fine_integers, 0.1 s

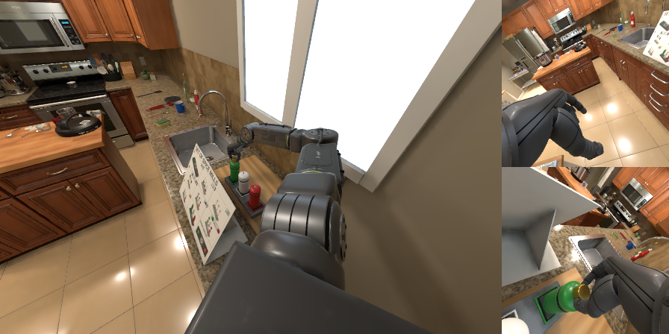R 433 -628 1096, -2 0 -100, 99 -16 -2, 10, tips 12 22 104, 14 54 105, 6 36 59, -8 34 53, -17 33 48. L 425 346 1253, -9 -24 -97, -94 34 0, 37, tips 12 -5 104, 13 -73 106, 5 -37 62, -9 -34 55, -18 -33 50. Base. Head -65 42. Camera 86 -77 1620, 32 -68 -66, -91 -42 0
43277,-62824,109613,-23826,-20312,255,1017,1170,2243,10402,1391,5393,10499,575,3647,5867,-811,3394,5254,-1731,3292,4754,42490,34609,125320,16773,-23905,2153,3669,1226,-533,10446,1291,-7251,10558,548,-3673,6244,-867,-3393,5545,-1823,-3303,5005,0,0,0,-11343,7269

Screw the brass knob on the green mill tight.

43722,-62270,109531,-28289,-13613,-5,0,1412,3709,10008,1476,3992,10093,575,3647,5567,-811,3394,5054,-1731,3292,4554,42622,34624,125292,16776,-23903,2153,3685,1224,-462,10446,1290,-7324,10557,470,-3619,6225,-869,-3395,5555,-1799,-3305,5009,12,-9,1,-11336,7269
